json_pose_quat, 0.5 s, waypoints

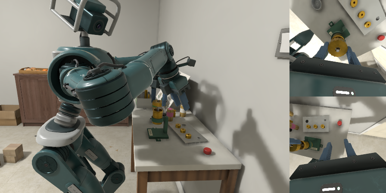R 416 -213 1015, 46 20 -87, 38 -92 -1, 40. L 369 6 957, -2 -1 -100, 65 -76 0, 57. Base. Camera 219 -813 1208, 9 96 -26, 100 -9 4
{"right": {"position": [0.416, -0.213, 1.015], "rotation": [0.055, -0.948, -0.186, -0.253], "gripper": 0.040}, "left": {"position": [0.369, 0.006, 0.957], "rotation": [0.003, 0.938, 0.346, -0.009], "gripper": 0.057}, "base": [0.000, 0.000, 0.000]}

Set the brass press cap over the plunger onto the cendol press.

{"right": {"position": [0.415, -0.213, 1.015]}, "left": {"position": [0.369, 0.006, 0.927], "rotation": [0.007, 0.977, 0.214, -0.010], "gripper": 0.047}}
